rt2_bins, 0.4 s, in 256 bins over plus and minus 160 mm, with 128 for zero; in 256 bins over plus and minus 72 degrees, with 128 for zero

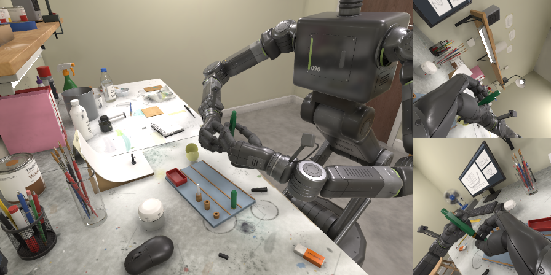R 507 -8 142, -8 97 -22, 100 9 3, 6, tips 15 35 125, 23 58 125, 6 56 125, -10 43 56, -22 42 51. L 512 19 208, -30 -93 21, -95 29 -8, 13, tips 15 -32 125, 23 -61 125, 7 -60 126, -10 -43 56, -22 -42 51. Base. Camera 898 478 511, -48 -73 -48, -82 57 -4

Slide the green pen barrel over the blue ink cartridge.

0 128 128 128 128 128 128 255 128 128 128 128 128 128 128 128 128 128 128 128 128 128 128 128 128 128 128 128 128 190 128 135 128 128 121 128 128 121 128 128 129 129 128 129 129 128 128 128
